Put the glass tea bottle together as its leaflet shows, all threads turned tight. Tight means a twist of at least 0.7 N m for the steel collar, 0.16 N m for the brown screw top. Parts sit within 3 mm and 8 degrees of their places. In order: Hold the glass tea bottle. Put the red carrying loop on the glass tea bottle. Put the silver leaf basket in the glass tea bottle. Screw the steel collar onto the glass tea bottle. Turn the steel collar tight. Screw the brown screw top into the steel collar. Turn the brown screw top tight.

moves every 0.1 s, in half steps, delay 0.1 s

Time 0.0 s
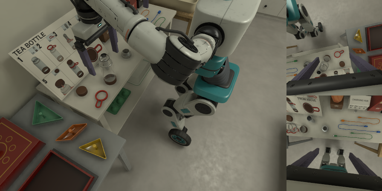C557 R512599451500600500553500585128e570546497 L462611359500600500447500415128e516562311

hold
B500500503
B501500509
B502500518
B504500528
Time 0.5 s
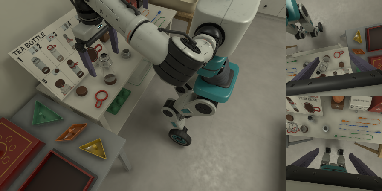C557 R511599449500600500550500587128e567546496 L463611356500600500450500413128e519562309

R500500498 L500500498 B505500537
B506500545
L502500498 B506500552
B507501558
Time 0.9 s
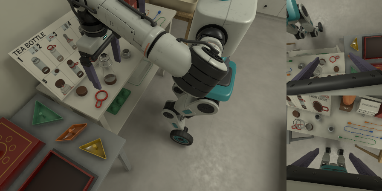C557 R504600438500600500538500592128e554546493 L470611340500600500462500408128e531562300

B508501564
B509501570
R500500498 B509500574
B509500577
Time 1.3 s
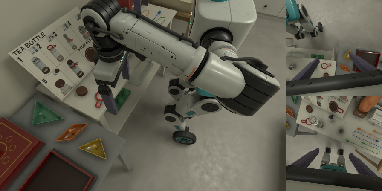C557 R497600419500600500518500598128e534546483 L484611316500600500482500402128e552562290

L502500500 B510501579
B510501580
B510501579
B510501578
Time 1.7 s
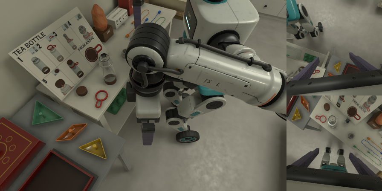C557 R494600396500600500493500600128e514546468 L507611293500600500507500400128e579563285

B509500576
B509500572
B508501568
B508501563
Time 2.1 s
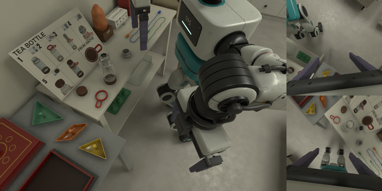C557 R496599376500600500471500596128e500546450 L532611278500600500529500404128e604563286

L500500498 B507500557
B506500549
R498500502 B505500541
L498500500 B504500533
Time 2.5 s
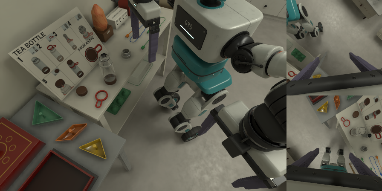C557 R500599362500600500457500590128e493546436 L551611271500600500543500410128e621562290

B503500525
B502500516
R498500502 L498500500 B501500507
hold
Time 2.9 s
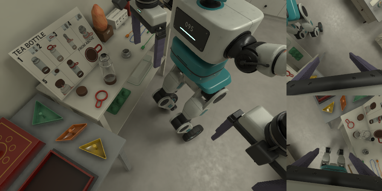C557 R502599358500600500452500588128e491546431 L557611269500600500548500412128e626562292

hold
hold
hold
R490510502500508500500 L507512492500502500500
R476522503500520500500 L513528483500506500500
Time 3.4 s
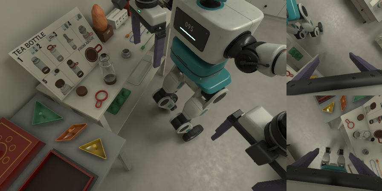C557 R502600358500600500452500588128e490546431 L557611269500600500548500412128e627563292

R458542505500538500500 L522556469500512500500
R440560509500554500460 L526582458498520498500e523560481
R426572509500564500500 L522600461495530497500e523568481
R420578511500568500500 L514610468493538497500e518580480
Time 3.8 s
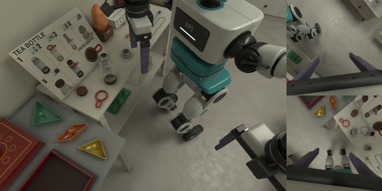C557 R491610359500600500484500599124e485549435 L562625262500600499537499407128e631576288

R420580511500570500500 L495616478490548500500e513580483
R420578511500570502500 L476614491488558501500e506558489
R420578511500570502500 L455604508484566501500
R420578511500570500500e481526498 L439594519482570502500
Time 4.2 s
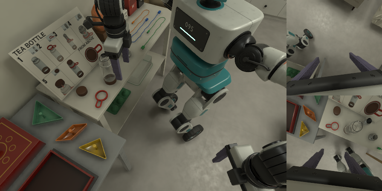C557 R474628361500600500537500593088e479555436 L559650258499600491498491400128e632590284

R420580511498570500500 L425578530480570504500
R420578509498570502500e471546498 L417562540481570506500
R420578511500570502500e468554494 L408546550479570508500
R423580512500570502500e477548488 L404536559480570510500
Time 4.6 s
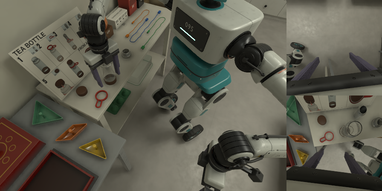C557 R456646364501600500580500560088e474565434 L542667266487597481447477418128e623617281

R436580507500564502500e479552490 L404526569478570511500
R452576504498554502500e478556492 L406518575478570511500
R472560504498536502500e485538497 L407508581478568511500
R490540502500520500500e496518499 L410502587476566511500
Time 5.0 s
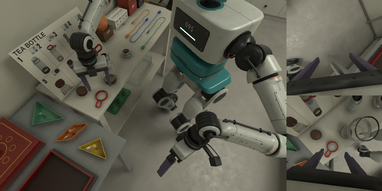C557 R443663365500600500598500519088e469576432 L521672281468592476416461462128e612631282

R500518498 L415496592474564514500
L418492597474564514500
L423488600474562514500
L428486603474558514500
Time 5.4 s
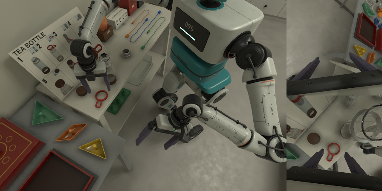C557 R442667365500600500599499514088e469577432 L502671302449584479414451514128e599639285

L433482606472556514500
L437482607470556513500
L442482611470554513500
L446480614468552515500
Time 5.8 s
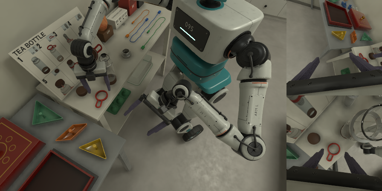C557 R443666365500600500599500514088e469577432 L487667326434574487435453559128e583644289

L451480615467548517500
L455480614467546517500
L457480615466542515500
L461480617467538517500e423508551
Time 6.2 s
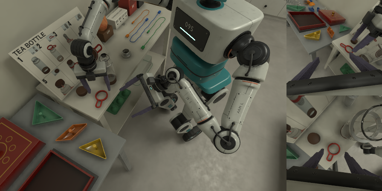C557 R443666365500600500599500514088e469577432 L477662351423563495467467588128e566646297

L466478618467536519500e428506556
L469476615469532519500
L476474609473524518500
L482476598477520517500
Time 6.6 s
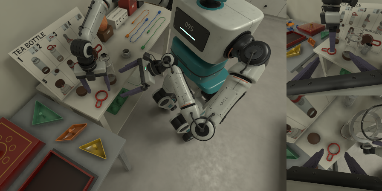C557 R443666365500600500599500514088e469577432 L469657377414552501494488599128e549646311

L489480574483514514500
R500500500 L493486546490508508500
L499494523497504505500
L500498508
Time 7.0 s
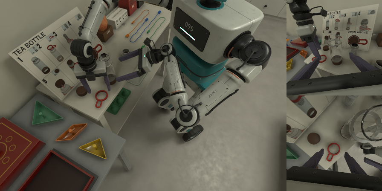C557 R442666365500600500599500514088e469577432 L467654391410544503503500600128e542645318

hold
hold
hold
R500516500 L485508499500500500494
R498532500 L465516501500500500478
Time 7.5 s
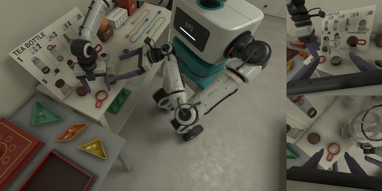C557 R442667365500600500599500514088e469577432 L466654391410544503504500600128e542645318

R498546500 L440528505
R498550500498500502500 L424534508500500500472
R498542500 L430532507
R498526500 L446526505
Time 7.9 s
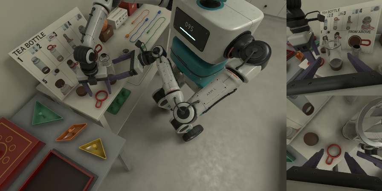C557 R442677365500600500599500514088e468582431 L453660392410544503503500600100e540644322

R500514500 L460518504
R500506500 L472514502
R500502500 L486508501
L496502501
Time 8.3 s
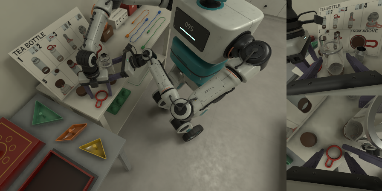C557 R442679366499600500599501514088e468584431 L444664393410544503503500600100e538644324

hold
R500500500500500500469 L500500500500500500460
L500500500500500500460
L500500500500500500460
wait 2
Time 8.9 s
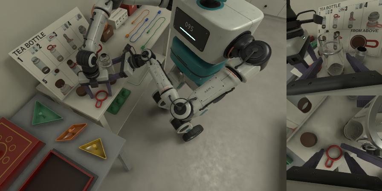C557 R442680365499600500599501514084e468584431 L444664393410544503503500600090e538644324

L500500500500500500474
hold
hold
hold
R500500500500500500490
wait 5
R500484500
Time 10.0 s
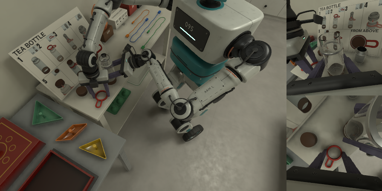C557 R442680365499600500599501514065e468584431 L444664393410544503503500600067e538644324

R500466500500496500500
R500444500500470500500e506470507
R500428500502440500500
R500416500502422500500
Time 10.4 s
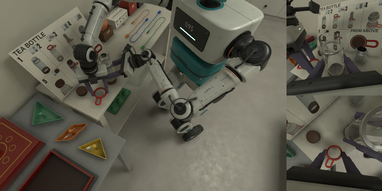C557 R442668365499600500593501537065e469578432 L444664393410544503503500600067e538644324

R500414502502414500500
R500416502502410500500e506474511
R501418504500408498500e506474509
R504424509500408498500e503478516
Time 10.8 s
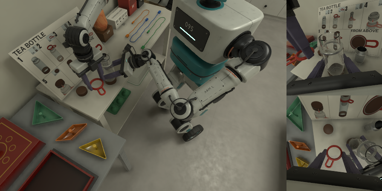C557 R442649366500600500549501587065e470572436 L444664393410544503503500600067e538644324

R506432517502408500500e502482520
R509442525502408500500e501482526
R513448530502408500500e501482535
R515456540500408500500e497486544
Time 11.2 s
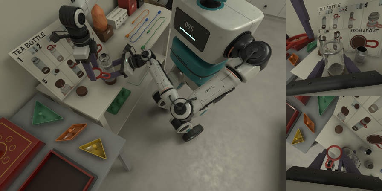C557 R444636371499600500481500598065e470568442 L444664393410544503503500600067e538644324

R518464547500408500500e495490552
R520474557502410500500e494494560
R522482563502410500500e495498564
R524490566502414498500
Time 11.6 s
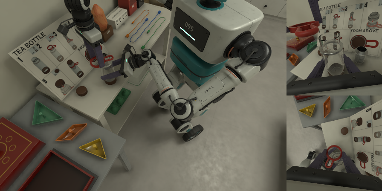C557 R448629383499600499422500563065e469567456 L444664393410544503503500600067e538644324

R523498562502422498500
R515514544502446500500
R508522521502470500500
R503516505
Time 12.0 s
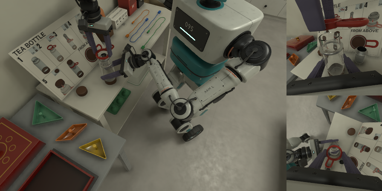C557 R452631393500600500403500525065e467570466 L444664393410544503503500600067e538644324

R500506502500496500500
hold
hold
hold
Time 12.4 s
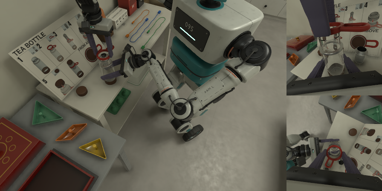C557 R452632393500600500403500523065e467571467 L444664393410544503503500600067e538644324

R500508498
R498518498
R498528498
R500532498e498506498
R500532500
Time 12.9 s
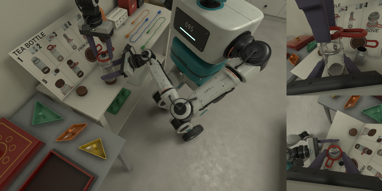C557 R452637393500600500403500523065e467572466 L444664393410544503503500600067e538644324

R500530500
R500524502
R500514500
R500506500
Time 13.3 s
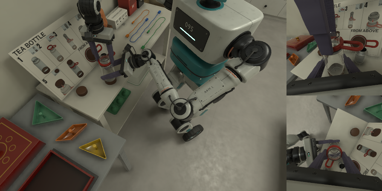C557 R452642393499600500403500523065e466574467 L444664393410544503503500600067e538644324

hold
hold
R500502500500500500523
hold
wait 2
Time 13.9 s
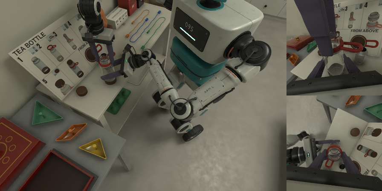C557 R452643393500600500403500523078e466574467 L444664393410544503503500600067e538644324

hold
hold
R500492500
R500478500
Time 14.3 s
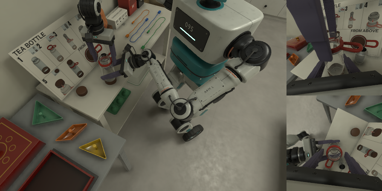C557 R452642393500600500403500523088e466574467 L444664393410544503503500600067e538644324

R499454504
R495426513
R488430539500500500470e514474528
R477464576e515492560
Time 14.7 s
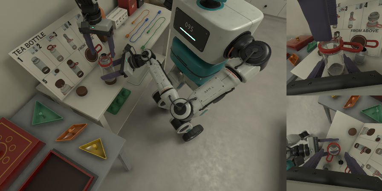C557 R450630397499600500403500523088e468570470 L444664393410544503503500600067e538644324

R472508598502498500500e511520580
R472546598e511536581
R474568581e511540569
R481578563500498500500e508544556
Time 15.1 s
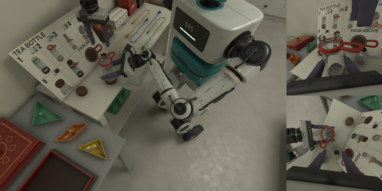C557 R444637417500600500402500522058e471576487 L444664393410544503503500600067e538644324

R486570542e506532536
R494552520
R499530504
hold
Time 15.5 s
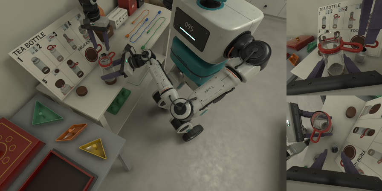C557 R443649422500600500402500521058e471582492 L444664393410544503503500600067e538644324

hold
R500500500
R500500500
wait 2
R500516500
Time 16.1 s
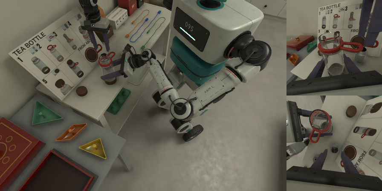C557 R443649422500600500402500521058e471582492 L444664393410544503503500600067e538644324

R498534500
R498548502
R500552502
R500542500
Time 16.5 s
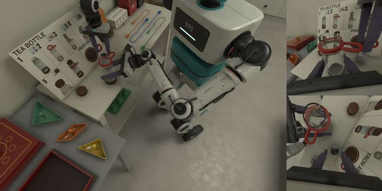C557 R442659423500600500402500521058e470585492 L444664393410544503503500600067e538644324

R500528500500500500500
R498516500
R498508500
hold
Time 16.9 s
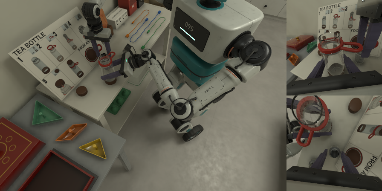C557 R442663423500600500402500521058e470587492 L444664393410544503503500600067e538644324

hold
R502500500500500500469
hold
hold
hold
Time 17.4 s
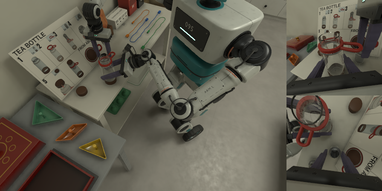C557 R442663423500600500402500521058e470587492 L444664393410544503503500600067e538644324

hold
hold
hold
hold
R500486500
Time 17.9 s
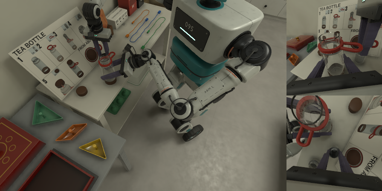C557 R442663423500600500402500521036e470587492 L444664393410544503503500600067e538644324

R500468498
R501440496e503476495
R502414489e504464491
R505400483e502458481
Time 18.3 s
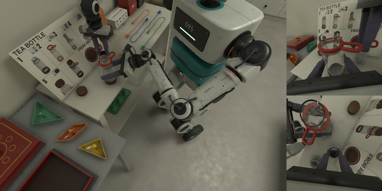C557 R442653422500600500402500521036e471582492 L444664393410544503503500600067e538644324

R507394476e500458473
R510392471e501456465
R510394469e502452461
R512396461e502450453
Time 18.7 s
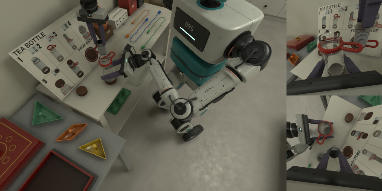C557 R444630417500600500402500521036e471572485 L444664393410544503503500600067e538644324

R516402450e502452442
R521420434e504454432
R524442421
R524484421
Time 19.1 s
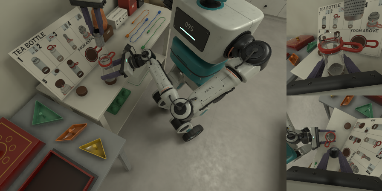C557 R448610404500600500402500521036e472562470 L444664393410544503503500600067e538644324

R518524433
R511538463
R504534489
R500520500
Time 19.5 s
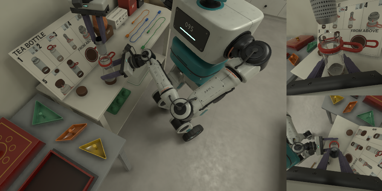C557 R452614392500600500402500521036e470564463 L444664393410544503503500600067e538644324

hold
hold
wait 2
R500508500
R498520500
